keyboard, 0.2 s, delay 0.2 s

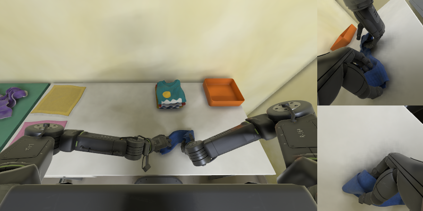R 165 613 213, 10 48 87, -5 88 -48, 11, tips 8 8 105, 17 30 101, 4 33 102, -10 38 102, -22 45 90. L 25 618 174, 16 99 7, -88 17 -44, 44, tips 12 -11 104, 18 -68 105, 3 -68 105, -10 -68 102, -23 -69 91. Base. Head 0 54. Camera 1422, 0 81 58, 100 0 0

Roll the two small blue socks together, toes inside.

R> d1 s9 k1 q1 j1 x1 L> r2 w1
